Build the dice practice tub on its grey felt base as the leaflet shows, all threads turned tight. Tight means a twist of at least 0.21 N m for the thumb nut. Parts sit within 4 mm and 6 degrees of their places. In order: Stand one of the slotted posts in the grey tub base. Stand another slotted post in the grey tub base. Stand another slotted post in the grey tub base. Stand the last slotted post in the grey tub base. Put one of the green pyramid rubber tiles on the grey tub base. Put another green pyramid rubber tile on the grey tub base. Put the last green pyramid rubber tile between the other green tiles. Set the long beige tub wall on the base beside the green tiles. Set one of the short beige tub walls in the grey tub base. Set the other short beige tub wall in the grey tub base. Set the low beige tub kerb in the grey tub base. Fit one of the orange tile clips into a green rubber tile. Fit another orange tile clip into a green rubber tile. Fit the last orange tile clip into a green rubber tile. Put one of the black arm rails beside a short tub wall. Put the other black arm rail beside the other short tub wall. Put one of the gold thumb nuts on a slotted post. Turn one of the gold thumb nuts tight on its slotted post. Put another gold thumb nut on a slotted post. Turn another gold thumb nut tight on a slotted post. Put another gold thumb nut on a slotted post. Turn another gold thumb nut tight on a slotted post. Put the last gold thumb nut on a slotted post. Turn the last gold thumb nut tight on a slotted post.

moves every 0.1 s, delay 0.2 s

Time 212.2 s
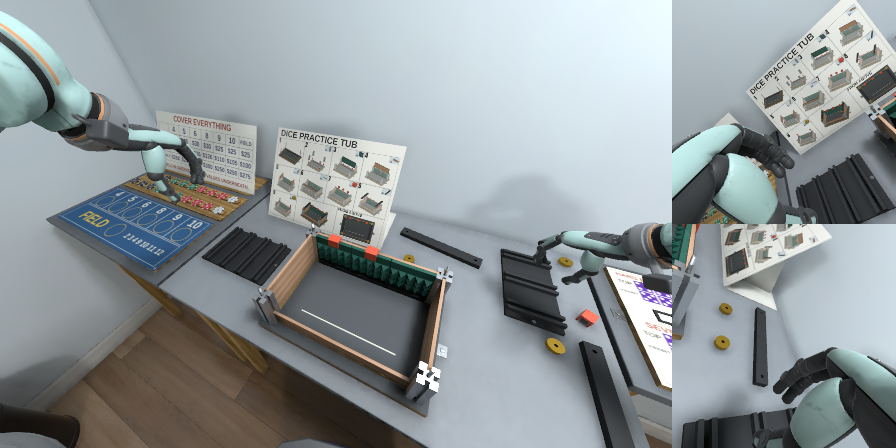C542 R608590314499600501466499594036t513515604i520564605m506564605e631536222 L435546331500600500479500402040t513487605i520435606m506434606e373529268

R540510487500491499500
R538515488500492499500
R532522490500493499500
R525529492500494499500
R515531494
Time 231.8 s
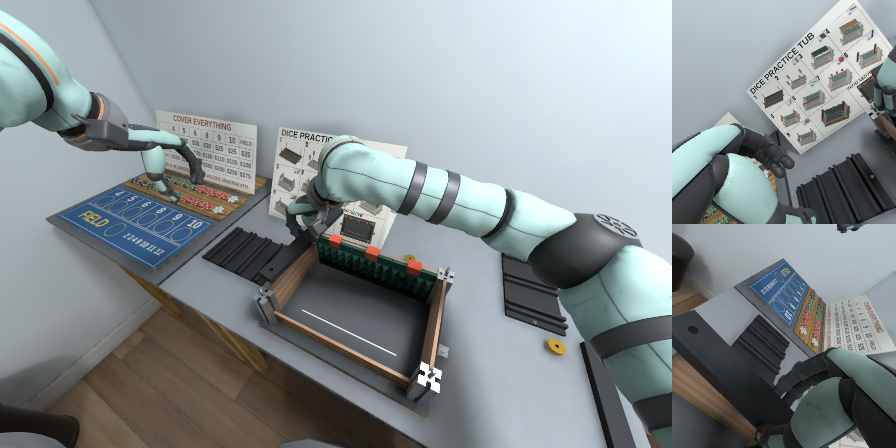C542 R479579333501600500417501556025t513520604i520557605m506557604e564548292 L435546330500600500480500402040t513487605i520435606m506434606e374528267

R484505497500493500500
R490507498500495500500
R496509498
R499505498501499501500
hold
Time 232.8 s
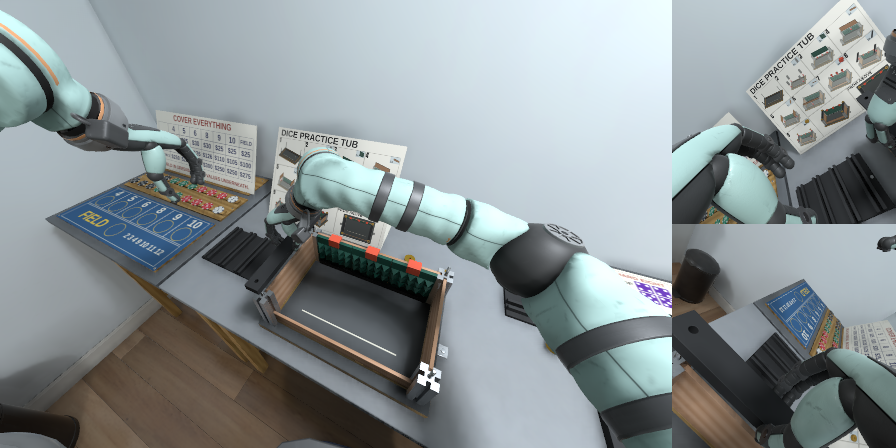C542 R470584332500600501411500545025t513520604i520557605m506557604e557552292 L435546330500600500480500402040t513487605i520435606m506434606e374528267

R501505499499501499500
R501504499
R501504499
R501504499
hold
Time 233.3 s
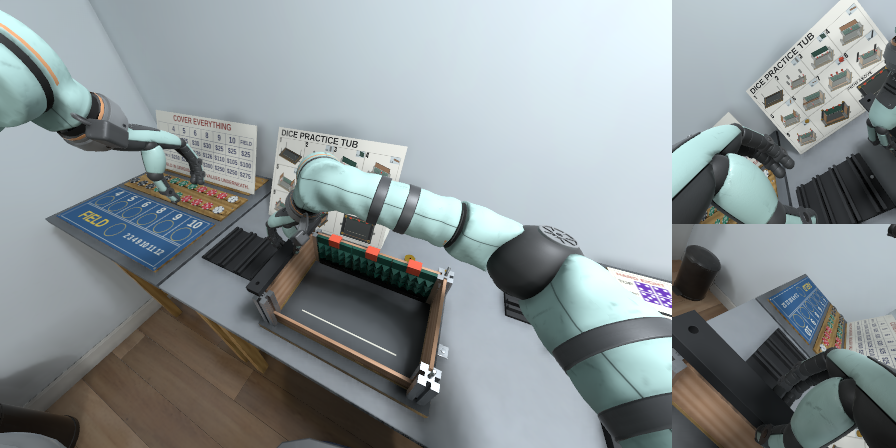C542 R471587333502600499411502546025t513520604i520557605m506557604e557554292 L435546330500600500480500402040t513487605i520435606m506434606e374528267

hold
hold
R501499498
R500500498t502519495i500490498m499492498
R500501498500499500500
R500501498
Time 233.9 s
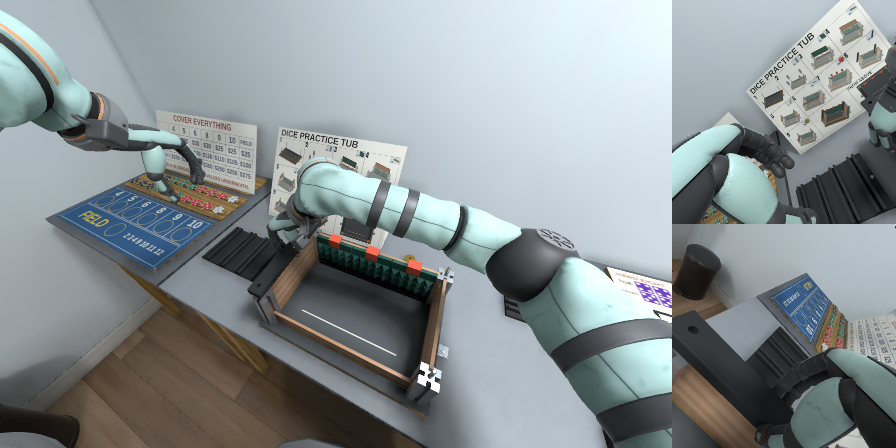C542 R470588333502600499411502546025t513520604i520557605m506557605e557554292 L435546330500600500480500402040t513487605i520435606m506434606e374528267

R500501498
hold
R501499497
R502500497
hold
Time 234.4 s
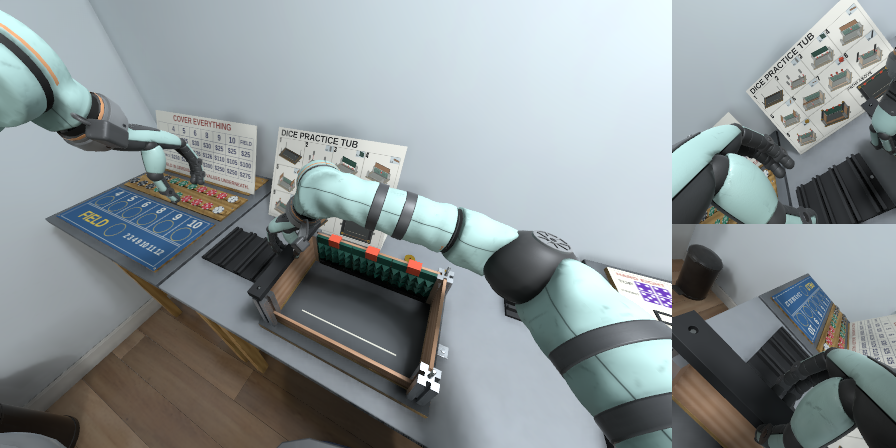C542 R470589332502600499411502546025t513520604i521557606m505557605e556555292 L435546330500600500480500402040t513487605i520435606m506434606e374528267

R502500498
R502501499
hold
R502501500
R501502500
hold
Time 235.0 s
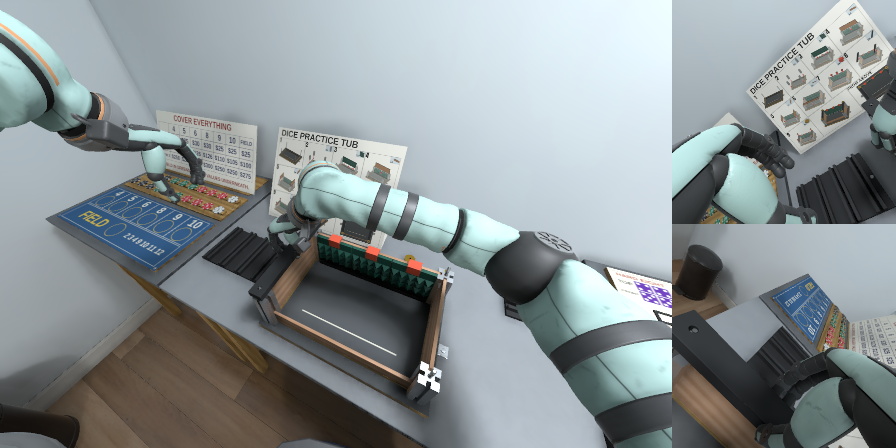C542 R471590333502600499411502545025t513520604i521557606m505557605e557555292 L435546330500600500480500402040t513487605i520435606m506434606e374528267

R500502499
R500504499
R501506499
R500498499
hold
hold
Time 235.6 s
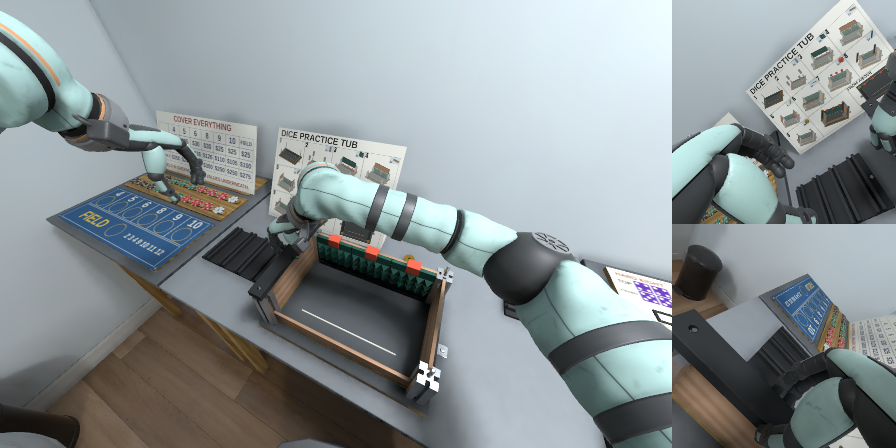C542 R470589333502600499411502546025t513520604i521557606m505557605e556555293 L435546331500600500480500402040t513487605i520435606m506434606e374529268

R501499499
hold
hold
hold
R501500500
R502500500
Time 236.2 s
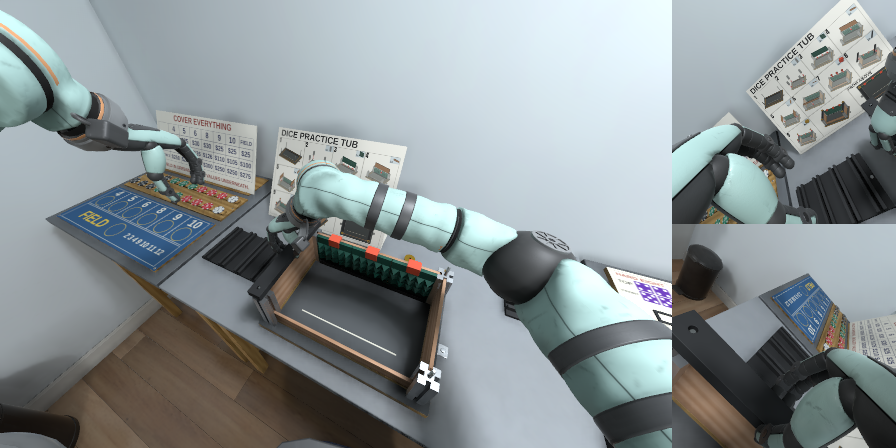C542 R470589333502600499411502545025t513519605i521556606m505557605e556555292 L435546330500600500480500402040t513487605i520435606m506434606e374528267

R502500499
R502499499
R502499499
R501499499
R500501498
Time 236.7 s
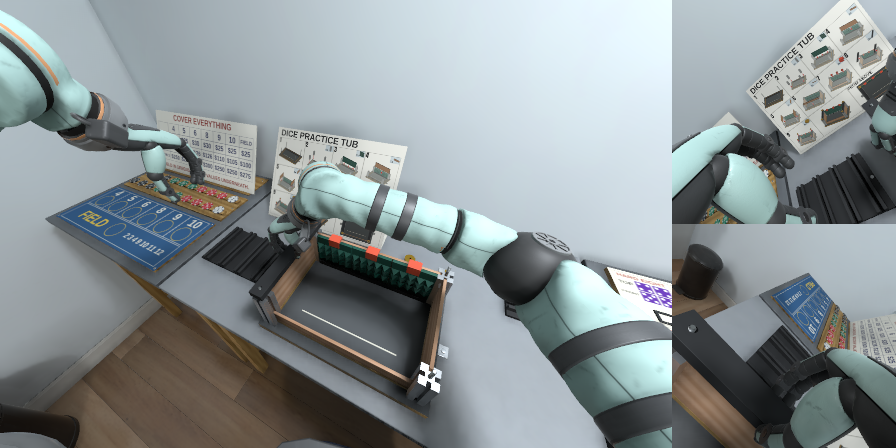C542 R471590333502600499411502545025t513519605i521557606m505557605e557556292 L435546330500600500480500402040t513487605i520435606m506434606e374528267

R500502498
R500501499
R501501499
R501501498
R500502498
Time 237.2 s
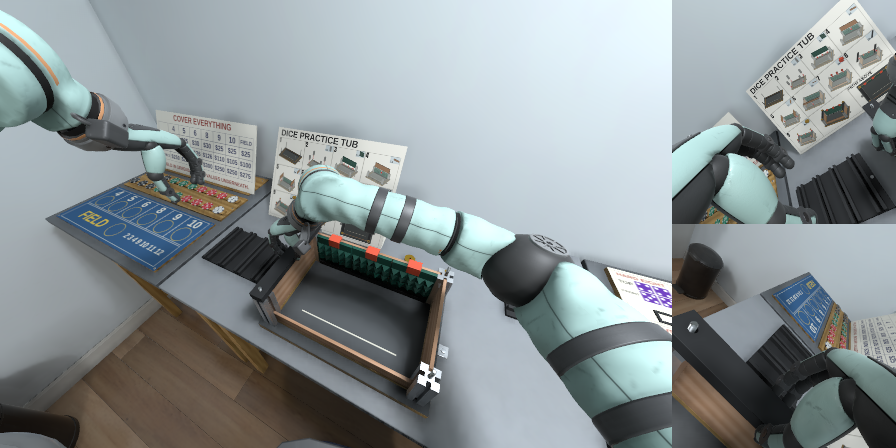C542 R470592333502600499411502545025t513519605i521557606m505557605e556557292 L435546330500600500480500402040t513487605i520435606m506434606e374528267

R500502499
R501501499
hold
hold
R501498499
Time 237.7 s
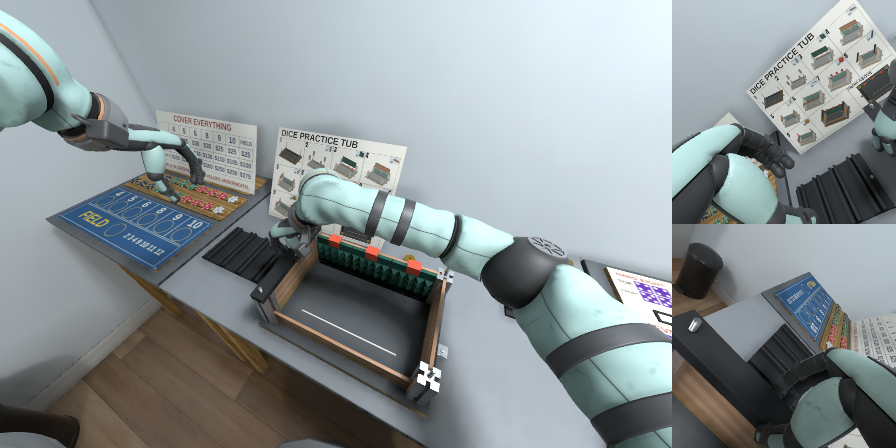C542 R470593333502600500411502545025t513519605i521556606m505557605e556557292 L435546331500600500480500402040t513487605i520435606m506434606e374528267

Rt502520494i498490497m500493498
hold
hold
hold
hold
hold
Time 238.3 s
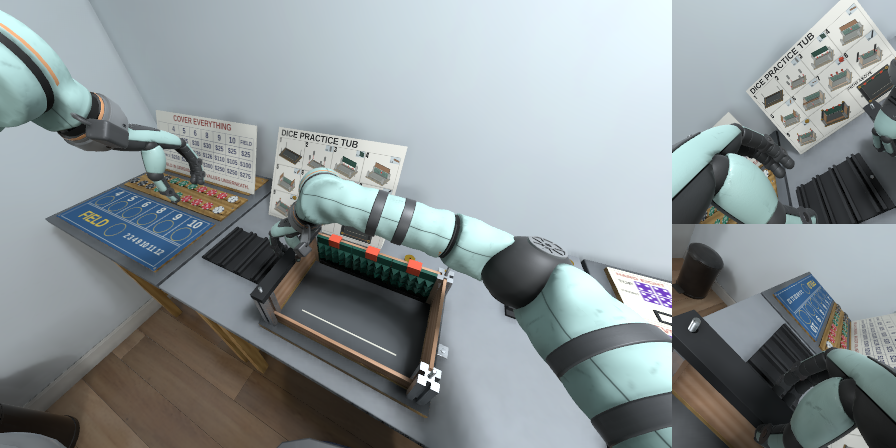C542 R470593333502600499411502545025t513520604i521557606m505557605e556557292 L435546330500600500480500402040t513487605i520435606m506434606e374528267

hold
Rt501514497i498492498m500495498
Rt500504499i500498499m500498499
Rt500499500i500501500m500501500
Rt500499500i500501500m500501500
Rt500499500i500502500m500502500
Rt500498500i500503500m500503500
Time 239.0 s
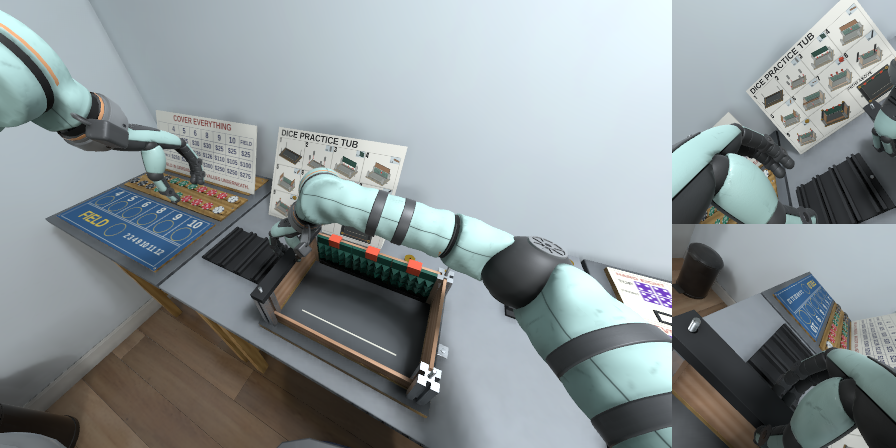C542 R470593333502600499411502545028t513518605i521558606m506558605e556557292 L435546330500600500480500402040t513487605i520435606m506434606e374528267

Rt500494500i500508500m500506500
Ri500507500m500506500
Rt500497500i499504500
hold
R501497499t500501500
R501492498
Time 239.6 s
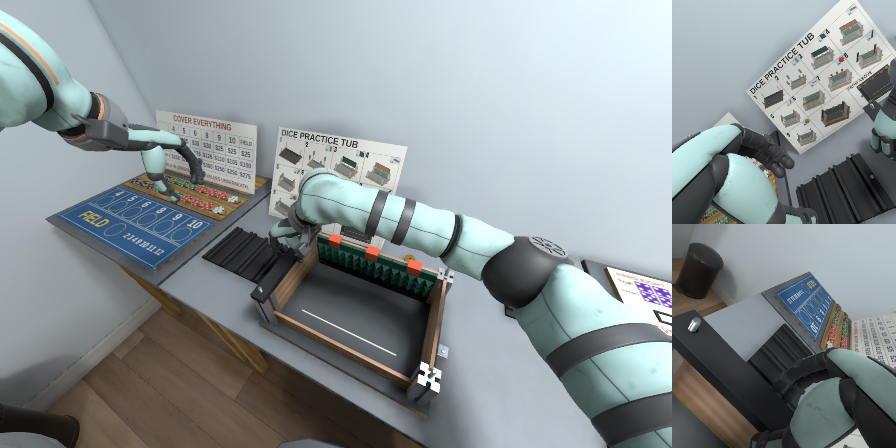C542 R470593333502600499411502545040t513512605i521566606m506565605e556557292 L435546330500600500480500402040t513487605i520435606m506434606e374528267

R503487498t500498500i500502500m500502500
R511483498
R520481496
R527484495
R531488495
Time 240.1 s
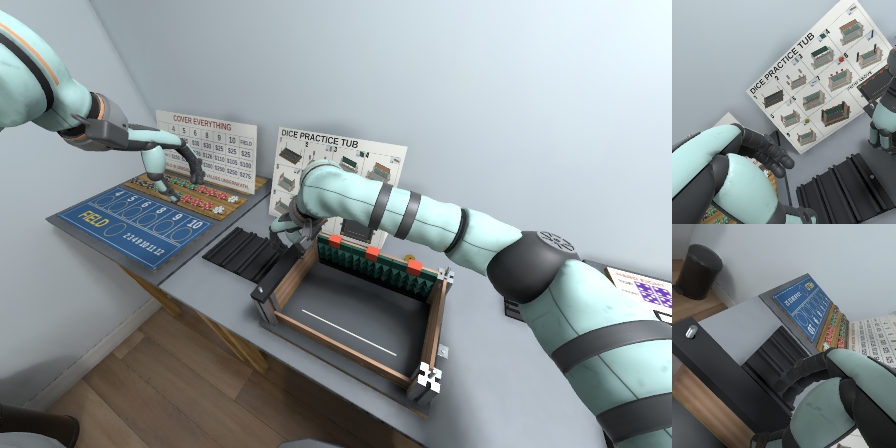C542 R473588333502600500411502545042t513512605i520567606m506567605e559555292 L435546330500600500480500402040t513487605i520435606m506434606e374528267

R532492495
R532494495
R534495495
R537496494
R543497493
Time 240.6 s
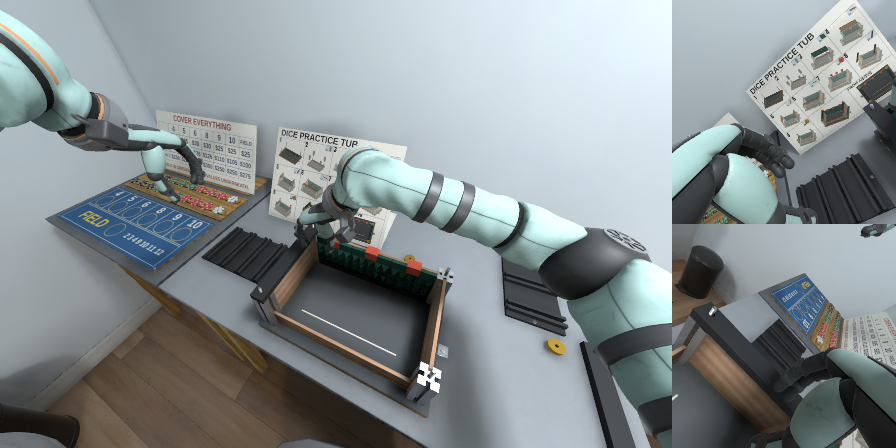C542 R490583330502600500411502546044t513511605i520567606m506567605e577553289 L435546330500600500479500402040t513487605i520435606m506434606e374528267

R549497493
R552496493
R554496492
R555496492
R554497492
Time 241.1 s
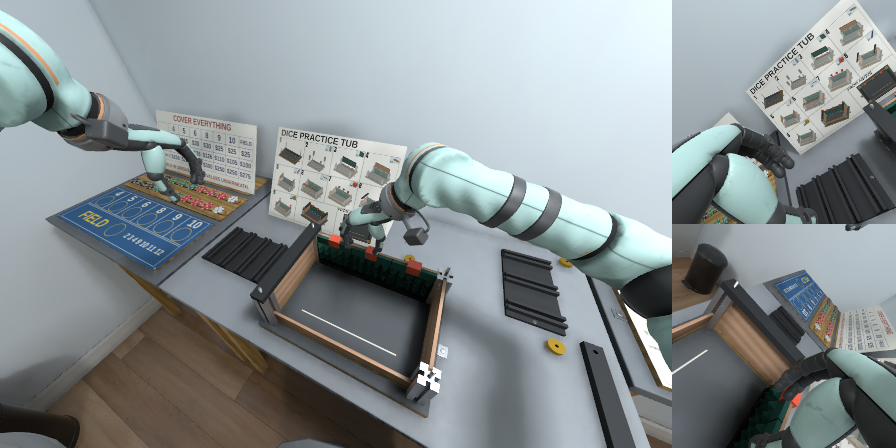C542 R513581327502600500411501546044t513511605i520567606m506567605e595554282 L435546330500600500479500402040t513487605i520435606m506434606e373528267

R554497492
R555496493
R555496493
R555496493500501500500
R555497493
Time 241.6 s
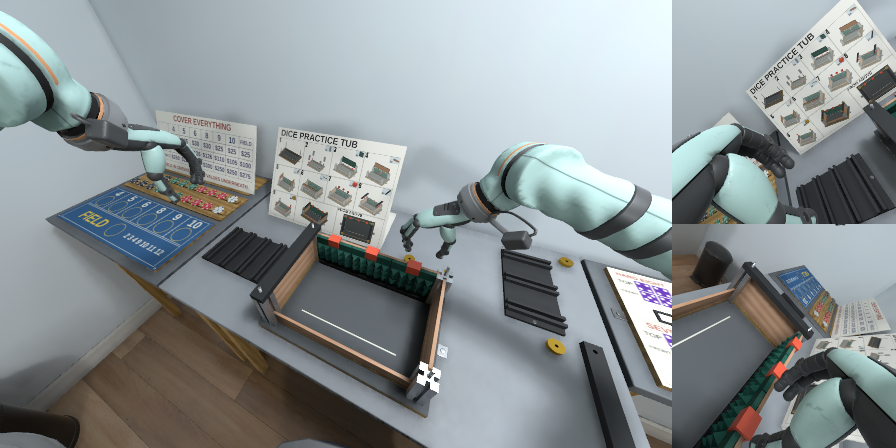C542 R546580323502600500411501545044t513511605i520567606m506567605e617553262 L435546331500600500480500402040t513487605i520435606m506434606e373528267

R554497492
R554496492
R554496493
R552496493500500500500
R549497494
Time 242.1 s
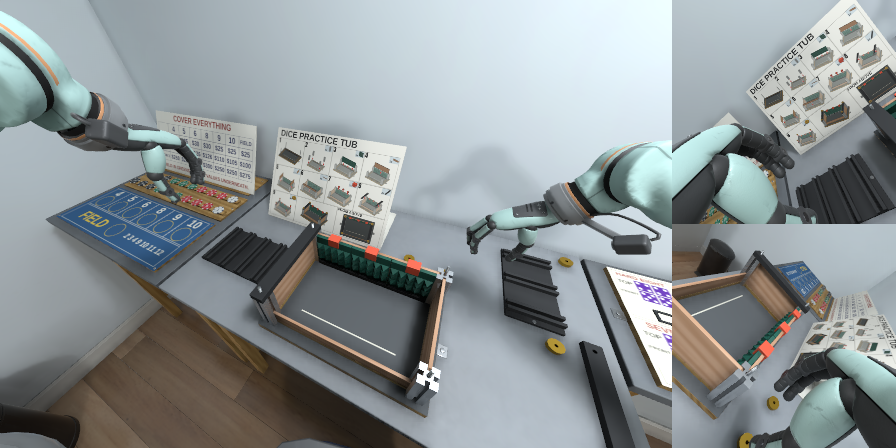C542 R576579319501600500411501546044t513511605i520567606m506567605e627550244 L435546331500600500479500402040t513487605i520435606m506434606e373528267

R542497494
R534497495
R524498496
R515498497500500500500
R508498498
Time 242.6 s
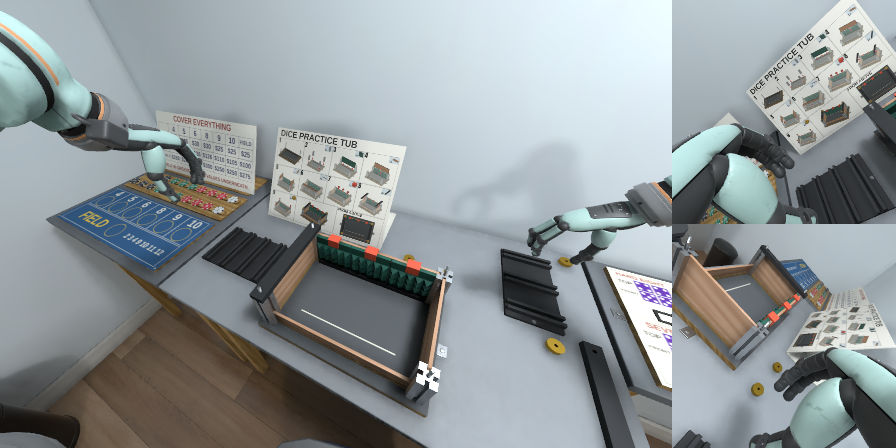C542 R597578316501600500411501546044t513511605i520567606m506567605e629548237 L435546331500600500480500402040t513487605i520435606m506434606e373528267

hold
hold
hold
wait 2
R498499499
hold
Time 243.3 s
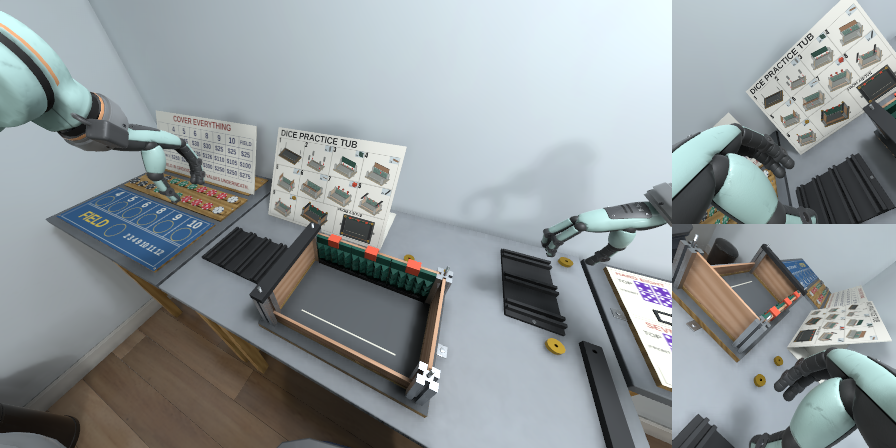C542 R602578316501600500411501546044t513511605i520567606m506567605e629548236 L435546331500600500480500402040t513487605i520435606m506434606e373528267

hold
hold
B496498500
B486494500
R500497497500500500500 B474489500
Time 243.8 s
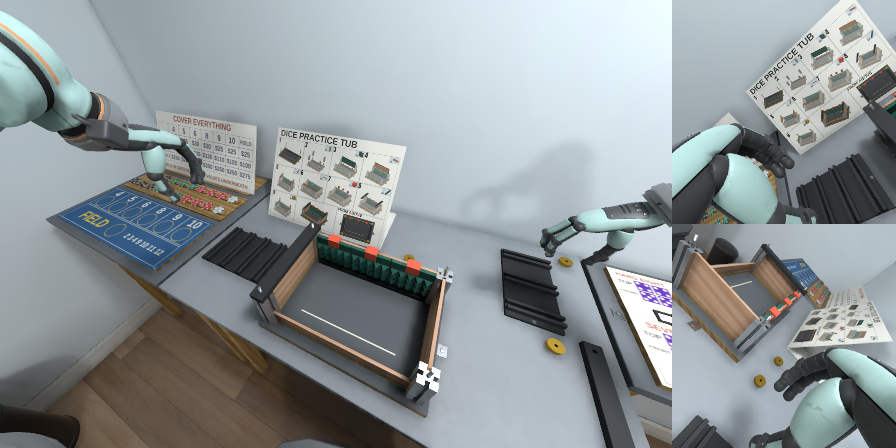C542 R601578316501600500411501546044t513511605i520567606m506567605e629548236 L435546331500600500480500402040t513487605i520435606m506434606e373528267

R501496493 B462484500
B453480499
B448477499
B447477500
B449478500
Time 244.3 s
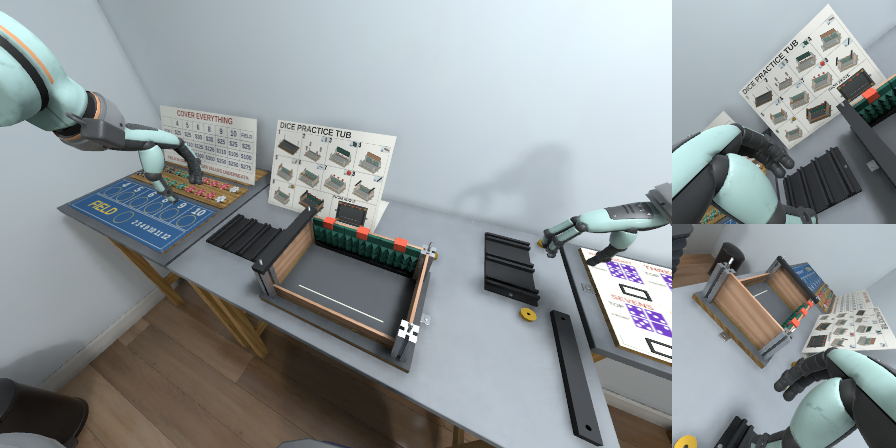C542 R601577315501600500411501546044t513511605i520567606m506567605e630548236 L435545330500600500480500402040t513487605i520435606m506434606e373528267

B455481500
B464484500
B474489499
B487495499
hold
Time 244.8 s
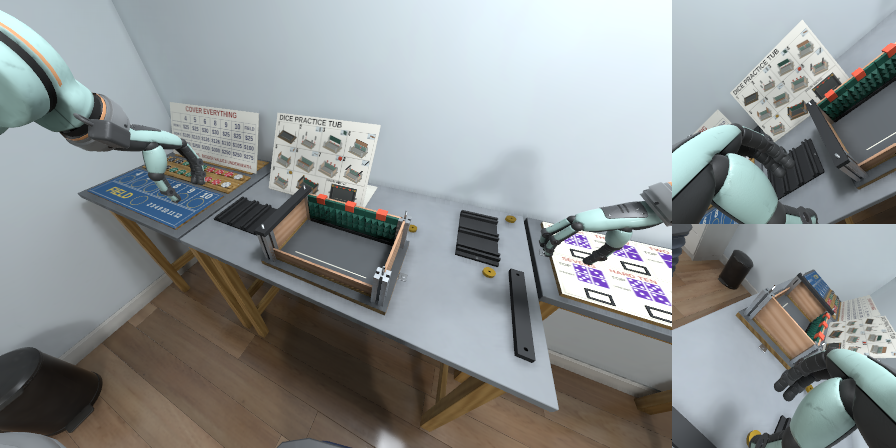C541 R601578317501600500411500546044t513511605i520567606m506567605e629549240 L435546331500600500480500402040t513487605i520435606m506434606e373529271

hold
hold
hold
hold
hold
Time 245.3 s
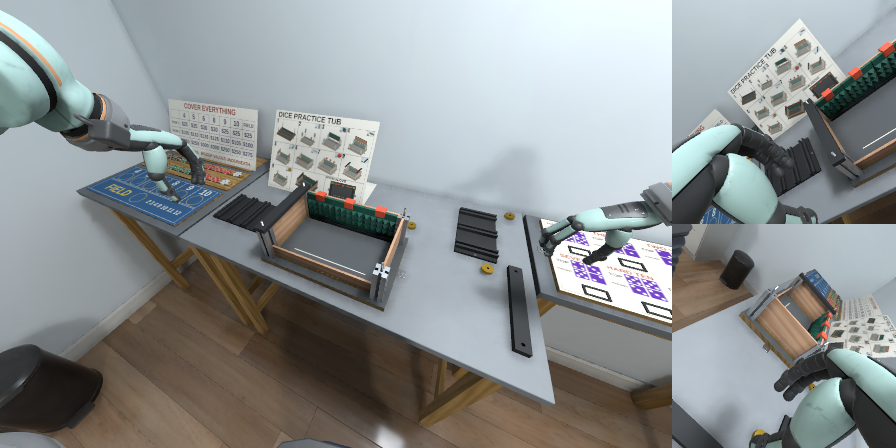C542 R601578316501600499411501546044t513511605i520567606m506567605e629548236 L435546331500600499480499402040t513487605i520435606m506434606e373529267

hold
hold
hold
R500504499
R500510499
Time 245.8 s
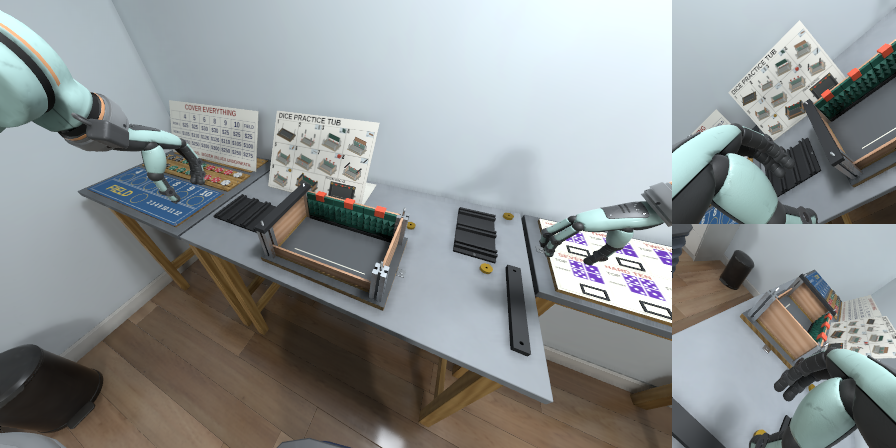C542 R601578316501600500411501546044t513511605i520567606m506567605e629548237 L435546331500600500480500402040t513487605i520435606m506434606e373529267

R500517499
R500525501
R500533502
R500538502
R499540501
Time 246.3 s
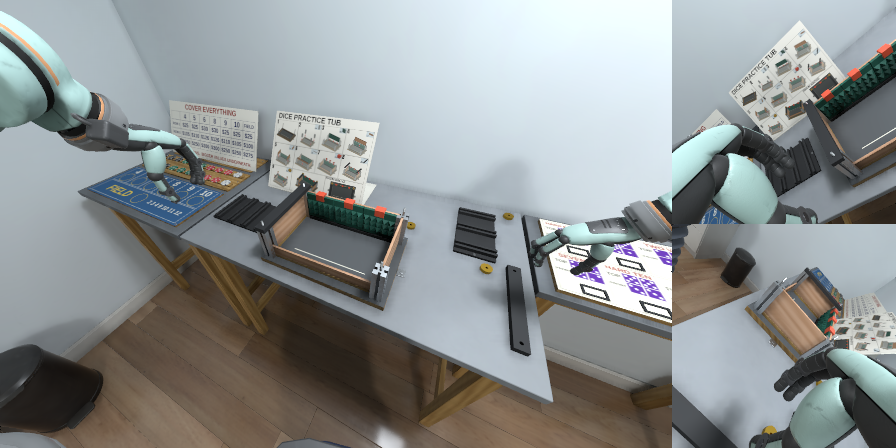C542 R601588317501600500411501546044t513511605i520567606m506567605e629552237 L435546331500600500480500402040t513487605i520435606m506434606e373528268

R499540500501500500500
R500534500
R500527499
R499520499
R500513499500500500500
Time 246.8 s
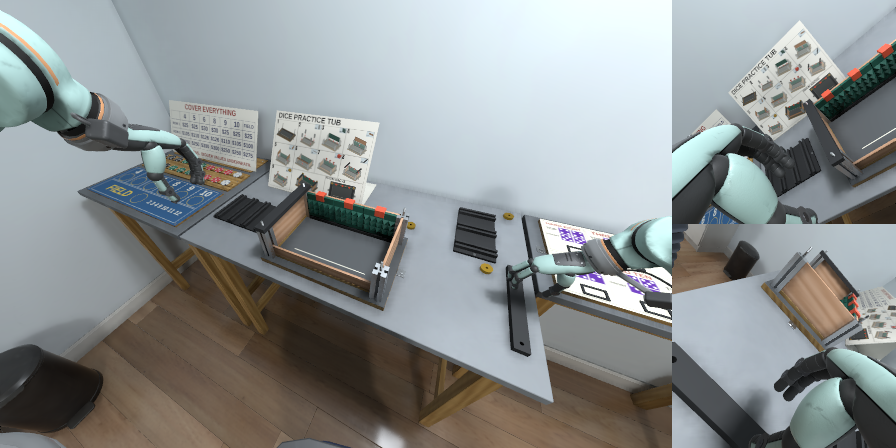C542 R601609317500600500411500546044t513511605i520567606m506567605e628563237 L435546331500600500480500402040t513487605i520435606m506434606e373528267

R500505499
hold
hold
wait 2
R499503499
R500507499
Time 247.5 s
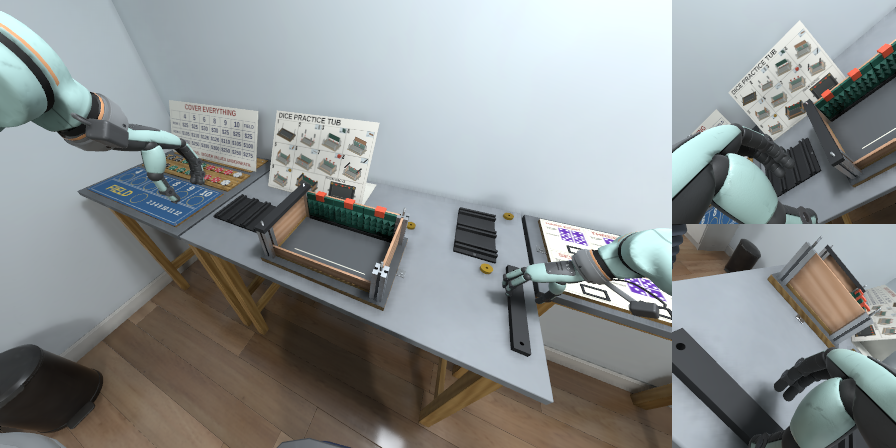C542 R602615317500600500411500546044t513511605i520567606m506567605e627567237 L435546331500600500480500402040t513487605i520435606m506434606e373528267

R500511498
R500513498t500503500i500498500m500498500
R500512498t500506499i500497499
R500509498t500502500i500498500
R500504499t500506499i500497499m500497499
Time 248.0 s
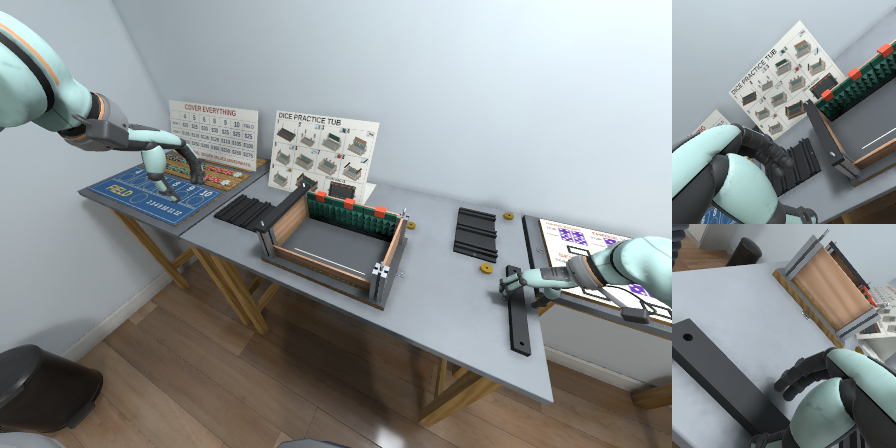C542 R602621317500600500411500546042t513512605i520567606m506567605e626570236 L435546331500600500480500402040t513487605i520435606m506434606e373528267

Rt500499500i500501500m500499500
hold
Rt500501500i500498500m500498500
Rt500504500i500496500m500495500
hold
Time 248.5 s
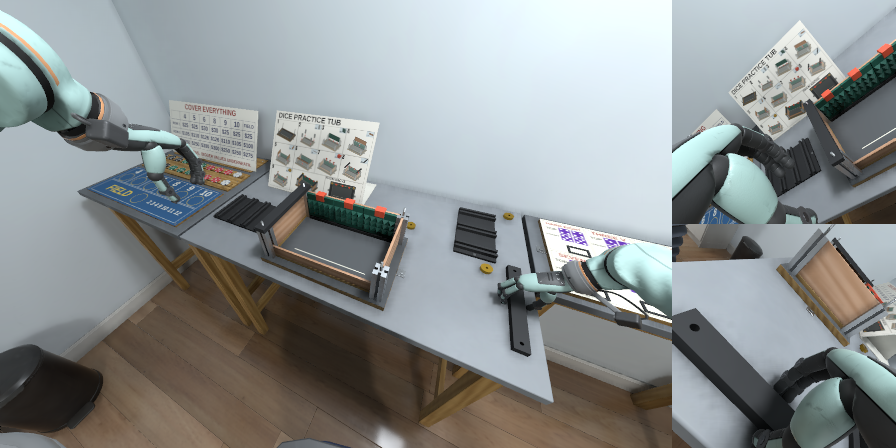C542 R602623317500600500411500546038t513515604i520565605m506565605e626571236 L435546331500600500480500402040t513487605i520435606m506434606e373528267

Rt500504500i500496500m500495500
Rt500503500i500496500m500495500
Rt499500500i500496500m500495500
Rt500498500i500496500m500501500
Rt500501500i500501500m500499500
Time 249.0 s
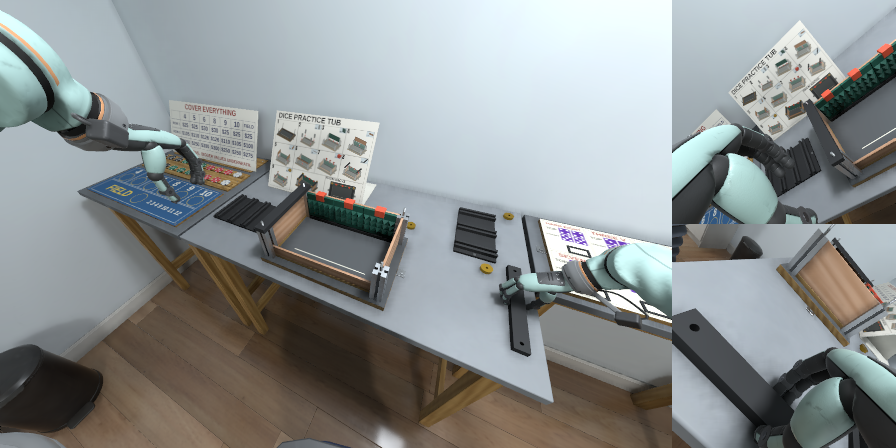C542 R602623317500600500411500546028t513518604i520559605m506559605e626571236 L435546331500600500480500402040t513487605i520435606m506434606e373528267

Rt501510499i500498500m499497499
Rt501517496i499495498m499492497
Rt501520495i499491498m499490497
Rt501518495m500490496
Rt501518495i499490498m500489496
hold
